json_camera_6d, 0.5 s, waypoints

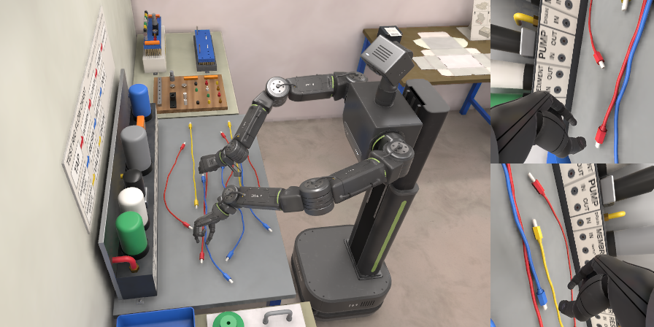R -157 31 1681, -21 24 95, -94 21 -27, 11, tips 12 23 105, 13 56 106, 5 37 62, -9 34 56, -18 33 50. L -149 270 1455, -11 98 16, 99 13 -8, 11, tips 13 -22 105, 13 -56 105, 5 -37 63, -8 -34 55, -18 -33 50. Base. Camera 1279, 4 -72 -69
{"right": {"position": [-0.157, 0.031, 1.681], "rotation": [0.265, 0.948, -0.178, -0.940, 0.213, -0.266], "gripper": 0.011, "thumb": [0.012, 0.023, 0.105], "index": [0.013, 0.056, 0.106], "middle": [0.005, 0.037, 0.062], "ring": [-0.009, 0.034, 0.056], "little": [-0.018, 0.033, 0.050]}, "left": {"position": [-0.149, 0.270, 1.455], "rotation": [0.103, -0.152, 0.983, 0.988, 0.129, -0.083], "gripper": 0.011, "thumb": [0.013, -0.022, 0.105], "index": [0.013, -0.056, 0.105], "middle": [0.005, -0.037, 0.063], "ring": [-0.008, -0.034, 0.055], "little": [-0.018, -0.033, 0.050]}, "base": [0.000, 0.000, 0.000]}

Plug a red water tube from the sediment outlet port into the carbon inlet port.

{"right": {"position": [-0.168, 0.040, 1.697], "rotation": [0.264, 0.951, -0.164, -0.938, 0.213, -0.273], "gripper": 0.011, "thumb": [0.012, 0.022, 0.104], "index": [0.013, 0.056, 0.105], "middle": [0.005, 0.037, 0.062], "ring": [-0.009, 0.033, 0.055], "little": [-0.018, 0.033, 0.051]}, "left": {"position": [-0.151, 0.273, 1.458], "rotation": [0.102, -0.152, 0.983, 0.988, 0.130, -0.083], "gripper": 0.011, "thumb": [0.013, -0.022, 0.105], "index": [0.013, -0.056, 0.105], "middle": [0.005, -0.037, 0.062], "ring": [-0.009, -0.033, 0.056], "little": [-0.018, -0.033, 0.051]}, "base": [0.000, 0.000, 0.000]}
